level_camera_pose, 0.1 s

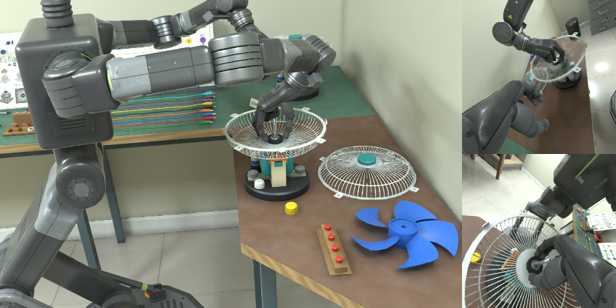R 71 542 1108, 0 100 1, -100 0 -2, 36, tips 16 20 125, 24 72 125, 6 72 126, -10 43 56, -22 42 51. L 36 460 1342, 0 100 0, -60 0 80, 37, tips 15 -21 124, 24 -72 125, 6 -73 125, -10 -40 66, -21 -39 60. Camera 688, -3 47 88, 100 7 0
R518636527500600501400500498036t500500500i500500500m500500500r500500500l500500500 L509615586500600500440500580037t500500500i500500500m500500500r500500500l500500500

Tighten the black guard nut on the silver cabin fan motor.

R518636527499600500413499451041t500497500i500504500m500503500l501499500 Li500501500
